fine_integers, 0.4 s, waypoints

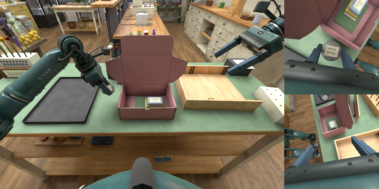R 496 -280 258, 6 71 -71, 100 -9 0, 110. L 525 150 118, 14 -36 -92, -94 -35 -1, 54. Base. Head 0 42. Camera 113 0 455, 74 0 -67, 0 -100 0
49611,-28049,25824,-18438,-16924,-7658,11000,52495,14979,11760,23667,-16520,4804,5405,0,0,0,10,7395

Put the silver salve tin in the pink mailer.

49620,-28058,25823,-18439,-16922,-7662,11000,52173,1510,11168,20236,-20143,3596,4429,-10,-21,0,36,7387
